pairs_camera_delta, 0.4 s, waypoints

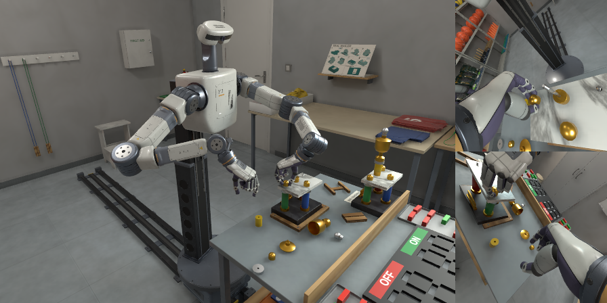R 70 155 1112, 3 92 39, 96 8 -28, 32, tips 15 14 125, 15 79 126, 7 44 74, -10 40 66, -21 39 59. L 248 129 1241, 0 94 34, 88 16 -45, 17, tips 15 -30 124, 24 -63 126, 6 -61 125, -10 -43 56, -22 -42 51. Base. Camera 775, -3 -92 -38

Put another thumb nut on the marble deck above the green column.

R: position x=+0 y=+0 z=+0 thumb thumb_x=+0 thumb_y=+0 thumb_z=+0 index index_x=+0 index_y=+1 index_z=+0 middle middle_x=+0 middle_y=+0 middle_z=-1 ring ring_x=+0 ring_y=+0 ring_z=-1 little little_x=+0 little_y=+0 little_z=+0 | L: position x=+1 y=+0 z=+0 rotation rx=+1.3 ry=+26.5 rz=+10.7 grip=-14 thumb thumb_x=+0 thumb_y=-1 thumb_z=+0 index index_x=+0 index_y=+1 index_z=+0 middle middle_x=+0 middle_y=+1 middle_z=+0 ring ring_x=+0 ring_y=+0 ring_z=+0 little little_x=+1 little_y=+1 little_z=+1 | base forward=+0 left=+0 turn_left=+0.0
